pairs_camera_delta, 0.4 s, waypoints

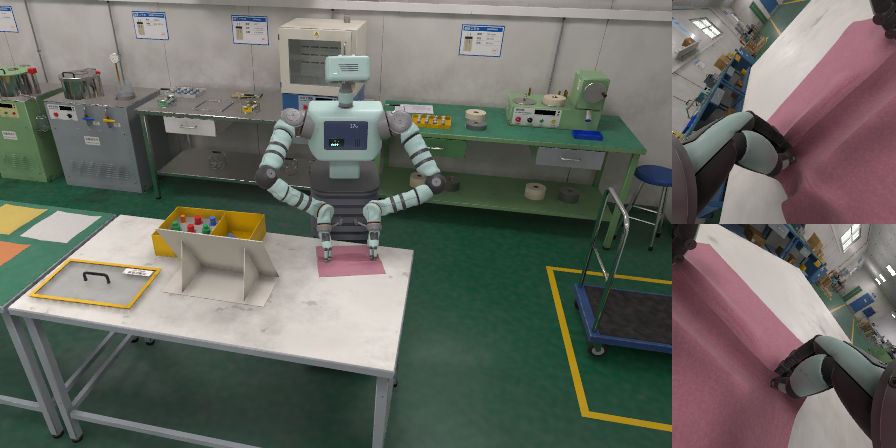R -35 148 2176, -1 87 50, 7 49 -87, 0, tips 12 35 104, 17 47 105, 4 47 105. L 153 144 2188, -1 87 49, -7 -49 87, 0, tips 12 -36 102, 16 -46 104, 4 -45 103. Base. Camera 1232, 1 -87 -50

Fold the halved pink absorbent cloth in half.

R: position x=+0 y=+0 z=+1 rotation rx=+0.2 ry=+0.0 rz=+0.0 thumb thumb_x=+4 thumb_y=+29 thumb_z=-17 index index_x=+0 index_y=-20 index_z=-11 middle middle_x=+0 middle_y=-11 middle_z=-6 | L: position x=+1 y=+1 z=+1 rotation rx=+0.3 ry=+0.0 rz=-0.1 thumb thumb_x=+5 thumb_y=-26 thumb_z=-15 index index_x=+0 index_y=+19 index_z=-9 middle middle_x=+0 middle_y=+8 middle_z=-3 | base forward=+0 left=+0 turn_left=+0.0
